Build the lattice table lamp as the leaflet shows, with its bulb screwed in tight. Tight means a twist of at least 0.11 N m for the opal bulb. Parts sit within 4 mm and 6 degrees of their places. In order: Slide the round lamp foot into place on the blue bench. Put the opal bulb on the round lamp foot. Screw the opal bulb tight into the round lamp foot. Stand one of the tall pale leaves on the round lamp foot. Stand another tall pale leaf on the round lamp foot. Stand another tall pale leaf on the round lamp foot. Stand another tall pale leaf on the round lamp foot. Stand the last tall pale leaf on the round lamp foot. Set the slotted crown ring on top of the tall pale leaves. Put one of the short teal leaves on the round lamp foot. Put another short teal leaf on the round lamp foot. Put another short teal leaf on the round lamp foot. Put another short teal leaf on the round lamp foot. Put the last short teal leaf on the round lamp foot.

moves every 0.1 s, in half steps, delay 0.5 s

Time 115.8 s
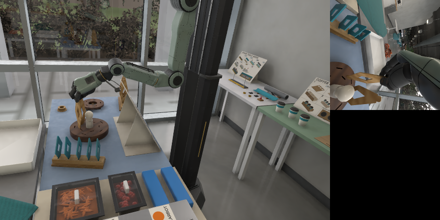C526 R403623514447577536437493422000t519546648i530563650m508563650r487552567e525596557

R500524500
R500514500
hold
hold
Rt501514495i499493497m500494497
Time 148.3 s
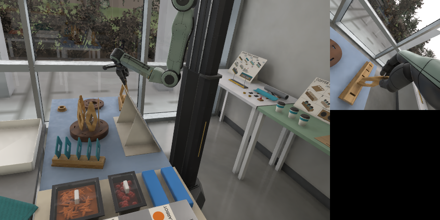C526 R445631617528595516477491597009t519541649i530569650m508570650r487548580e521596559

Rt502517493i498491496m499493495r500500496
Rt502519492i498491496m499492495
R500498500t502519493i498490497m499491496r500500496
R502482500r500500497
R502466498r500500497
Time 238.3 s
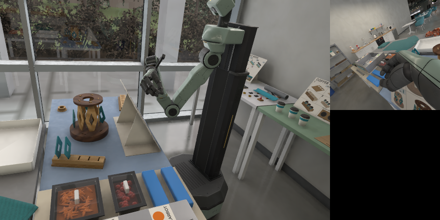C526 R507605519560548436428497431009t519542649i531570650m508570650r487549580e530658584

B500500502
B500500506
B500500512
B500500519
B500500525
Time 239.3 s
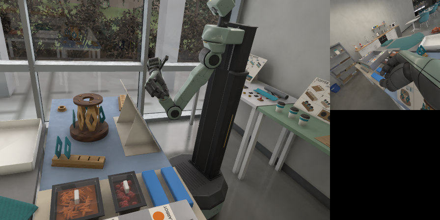C526 R515605514565547440433498426009t519542649i531570650m508570650r487549580e534660580

B500500552
B500500556
B500500559
B500500562
B500500564
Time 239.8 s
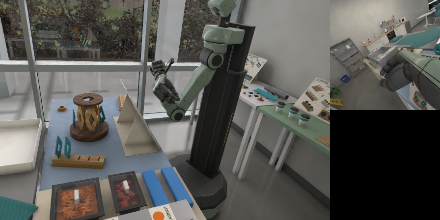C526 R530605502573547451445498416009t519542649i531570650m508570650r487549580e538660571

B500500566
B500500567
B500500568
B500500568
B500500568
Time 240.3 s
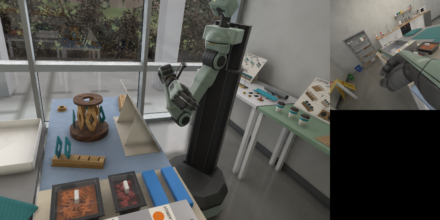C526 R555605489583547469466498406009t519542649i531570650m508570650r487549580e547660558

B500500568
B500500567
B500500564
B500500562
B500500560
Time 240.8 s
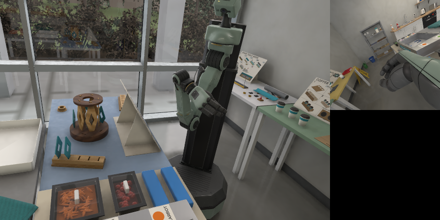C526 R586605483588547492492498400009t519542649i531570650m508570650r487549580e560660547

B500500557
B500500553
B500500549
B500500545
B500500540
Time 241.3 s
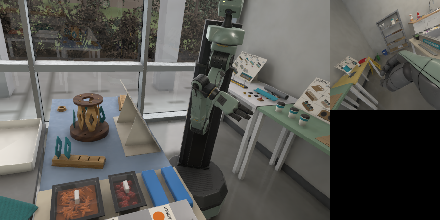C526 R613605483587547512514498401009t519542649i531570650m508570650r487549580e572660541

B500500535
B500500530
R498500500 B500500525
B500500520
B500500514
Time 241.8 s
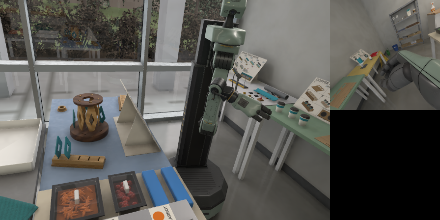C526 R636605489583547528533498406009t519542649i531570650m508570650r487549580e585660538

B500500508
B501500503
B505500500
R500500498 B511500499
B518500499
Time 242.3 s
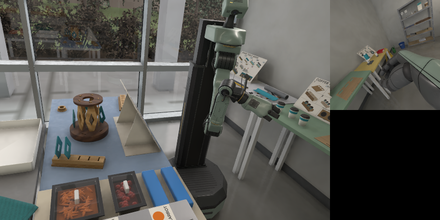C526 R647605494580547537543498410009t519542649i531570650m508570650r487549580e592660537

B524500500
B531500500
B537500500
B542500500
B547500500
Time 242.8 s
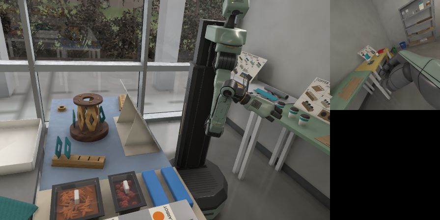C526 R649605490580547537543498410009t519542649i531570650m508570650r487549580e594660532

B552500500
B555500500
B558500500
B560500500
B562500500
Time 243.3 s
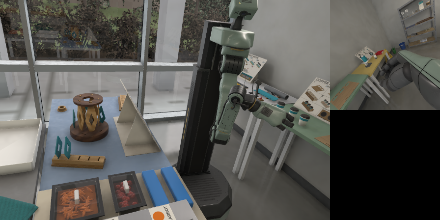C526 R654605469580547537543498410009t519542649i531570650m508570650r487549580e599660512

B563500501
B563500501
B562500500
B560500500
B557500500
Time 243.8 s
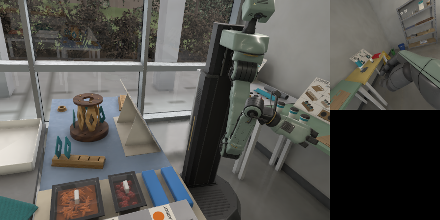C526 R662605437580547537543498410009t519542649i531570650m508570650r487549580e607660480

B554500500
B551500500
B547500500
B542500500
B536500500
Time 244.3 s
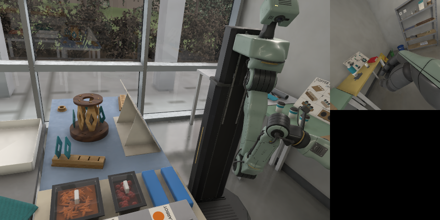C526 R670605404580547538543498410009t519542649i531570650m508570650r487549580e615660447

B530500500
B524500500
B517500500
B510500500
hold
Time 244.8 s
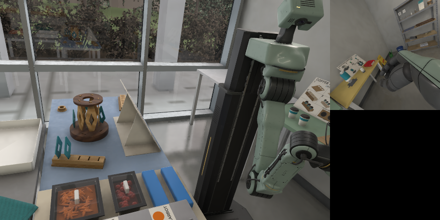C526 R676605380580547538543499410009t519542649i531570650m508570650r487549580e621660423

B500500497
B500500491
B500500485
B500500479
R498500500 B500500473
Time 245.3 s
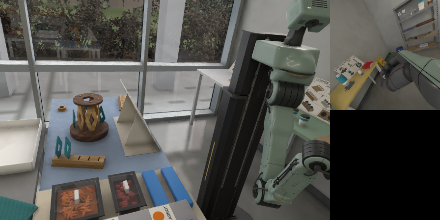C526 R678605372580547538543499410009t519542649i531570650m508570650r487549580e623660415

B500500468
B499500464
B500500459
B500500454
R498500498 B500500449
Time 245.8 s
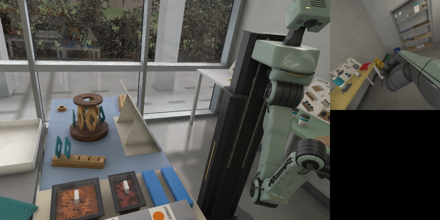C526 R671605369582547532537498407009t519542649i531570650m508570650r487549580e619660415

B500500446
B500500443
B500500439
B500500436
B500500435
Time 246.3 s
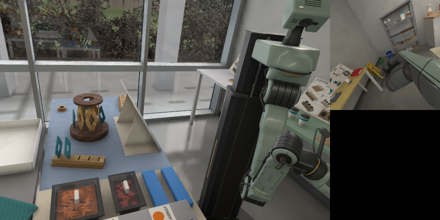C526 R652605363586547518521498402009t519542649i531570650m508570650r487549580e608660417

B500500434
B500500432
B500500432
B500500432
B500500432
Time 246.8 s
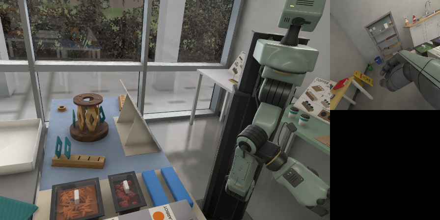C526 R623605360588547497498498400009t519542649i531570650m508570650r487549580e594660423

R500500500500502500500 B500500433
B500500435
B500500437
B500500439
B500500442
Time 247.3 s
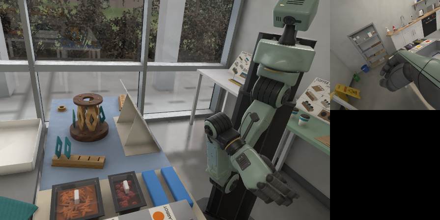C526 R592605365584547474472498404009t519542649i531570650m508570650r487549580e580660434

R502500500 B500500446
B500500449
B500500453
B500500458
B500500463
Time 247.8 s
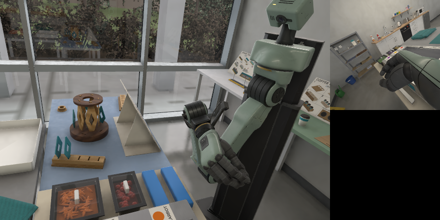C526 R565605377575547454449498414009t519542649i531570650m508570650r487549580e570660446

B500500468
B500500473
B500500479
B500500484
R502500498500498500500 B500500490
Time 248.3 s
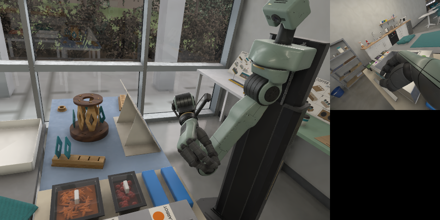C526 R548605389566547442434498425009t519542649i531570650m508570650r487549580e565660456

hold
hold
hold
R476506501503506504500t500497500i500503499m500503500
R450512503505514505500t500495500i500505499m500505500
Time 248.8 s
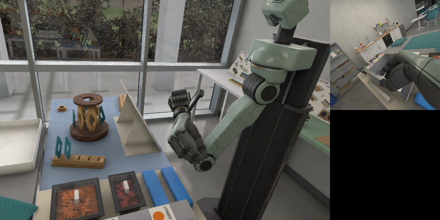C526 R541605395562547437429498429009t519542649i531570650m508570650r487549580e564660461

R424520506507522507500i500505500
R405526513510528511500
R398530520514530512500
R396532524516530512500
R397534528518530512500
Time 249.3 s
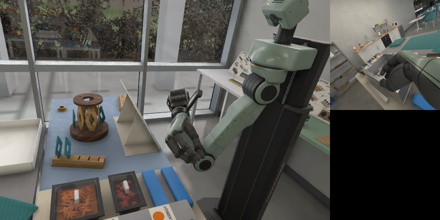C526 R536607395558549435426498433014t519540649i531572649m508573649r487549580e563659461

R398534534520528511500
R400534538521528509500
R402534540521528509500
R403534543523528507500
R404534547525528505500
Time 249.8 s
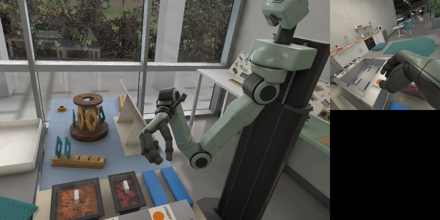C526 R510615400537561430413497452019t519537649i531576650m508575650r487549580e559657463

R404532549529526502500
R404532549531526502500
R404530549532528500500
R403526545534528495500
R402516536535528493500
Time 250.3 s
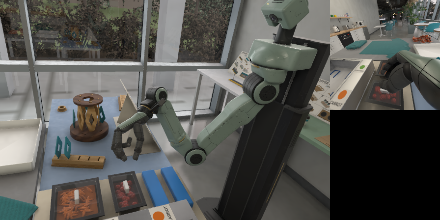C526 R479626413514578439403499477019t519537649i531576650m508575650r487549580e551653463

R403510525539528491500
R408508519541524492500
R417510515544518498500
R426512516544516500500
R430516520549510503500
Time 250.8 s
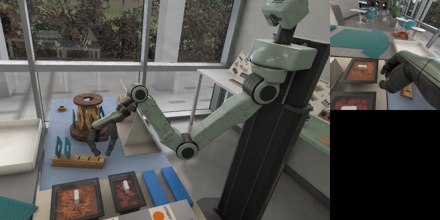C526 R451634426506592462400507502019t519537649i531576650m508575650r487549580e538642460

R434518521555502505500
R440518518559494504500
R448516517561486504500
R455514512559480504500
R459510508557478502500
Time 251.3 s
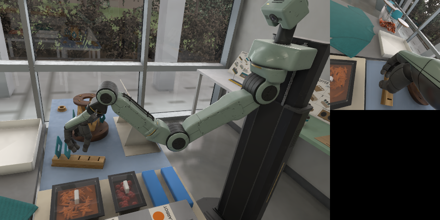C526 R429638434508600501403508521019t519537649i531576650m508575650r487549580e526624449

R464508503555476501500
R469508496548474499500
R479506495536478499500
R487502494522484499500
R493502495512492500500
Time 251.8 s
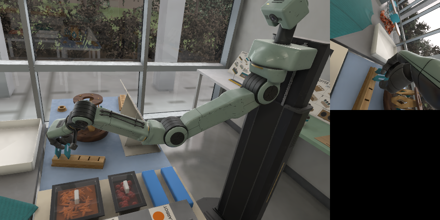C526 R416642440505587549401498512019t519537649i531576650m508575650r487549580e522614440

R498500498
hold
hold
R501514510
R500530518500498500500
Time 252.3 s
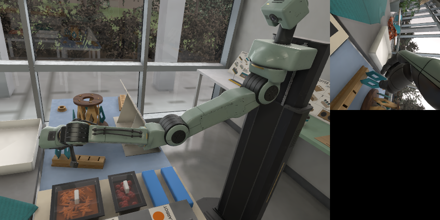C526 R409642441494564576400499493019t519537649i531576650m508575650r487549580e522608434

R499538524
R497538525
R499538524
R501536522
R500530518
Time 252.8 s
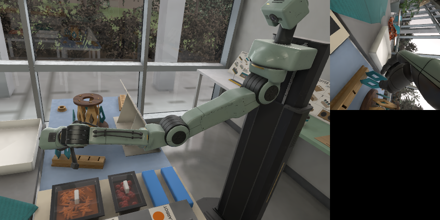C526 R409645442494564576400499493019t519537649i531576650m508575650r487549580e522609435

R500524514
R499512508
hold
hold
hold
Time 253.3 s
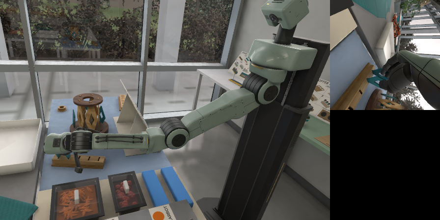C526 R409655449493564577400499492019t519537649i531576650m508575650r487549580e524615439

hold
Rt500504500i500496500m500497500
Rt500505500i500495500m500495500
R500500500t500505500i500494500
Rt500505500i500494500m500495500
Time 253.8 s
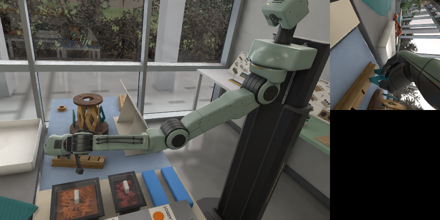C526 R409657450493564576400499492019t519537649i531576650m508575650r487549580e524616440

Rt500504500i500494500m500495500
Rt500504500i500494500m500495500
Rt500504500i500494500m500495500
Rt501500500m500495500
Rt501507498i499496498m499498499r500500499
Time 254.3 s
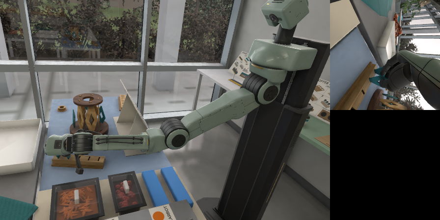C526 R409657450493564576400499492008t519542649i531569650m508570650r487549580e524616440

Rt502515495i498494497m499496497r500500496
Rt502522492i498492496m499494496
Rt502519493r500500496
R500490500t502519493i498490496m500491496r500500497
R500474500r500500497
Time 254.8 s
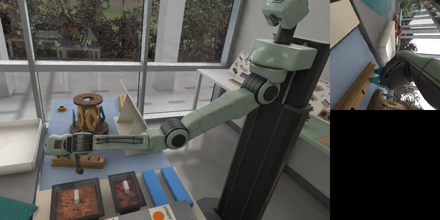C526 R409657450493564576400499492001t519544649i531563651m508564650r487549580e524616440

R498462500m499491496r500500497
R498460500r500501497
R500472500
R500488500r500501497
hold
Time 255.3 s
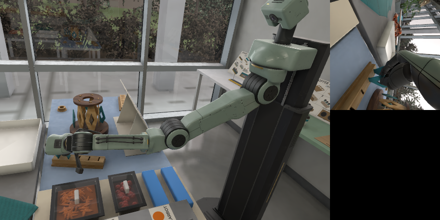C526 R408656450493564576400499492000t519547648i531564650m509565650r487549574e524616440

Rr500501497
hold
R511496507500504502500
R527490519503514504500
R538486541505520505500
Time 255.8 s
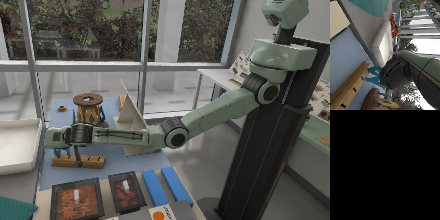C526 R408649451493564576400499492000t519547648i531564650m508565650r487550570e523615440

R540484569505522507500
R537490592505524507500
R532494603505522505500
R532500603505520503500
R534502602505520503500
R534504600503520504500
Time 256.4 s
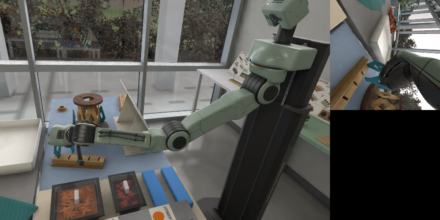C526 R413647455498563578400496500000t519547648i531564650m508565650r487551568e526620441

R536506600499518504500
R537508592499518504500
R533506578499516504500
R524506557501512504500
R513506539500508502500
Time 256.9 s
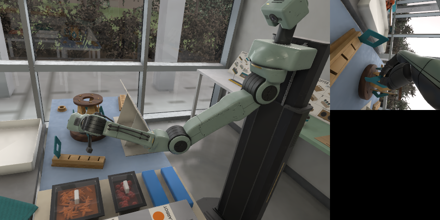C526 R425646485511561579403490521000t519547648i531564650m508565650r487551568e531632454

R498504527
R485504520500502500500
R483504510
R490502503
R498500500
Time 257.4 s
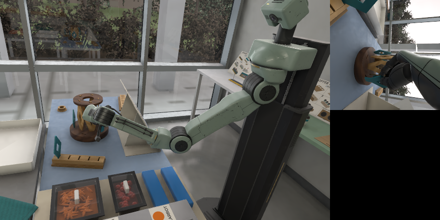C526 R433647505519563576407486534000t519547648i531564650m508565650r487551568e534637462

hold
hold
R493502505502500502500
R487506510503500504500
R491510507
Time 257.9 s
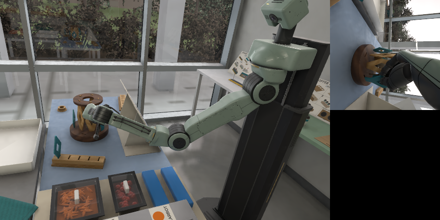C526 R431649510520563575408486536000t519547648i531564650m508565650r487551568e532635464

R498512502
R500512500
R500512500
R500508500
hold
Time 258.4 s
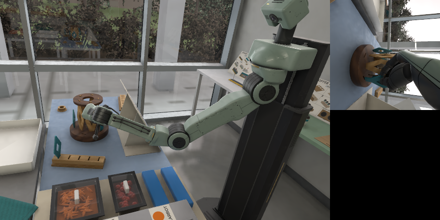C526 R429650511519562576408485536000t519547648i531564650m508565650r487551568e531634464

hold
hold
R498508500499500496500
R494516503497500494500
R494520503497500494500
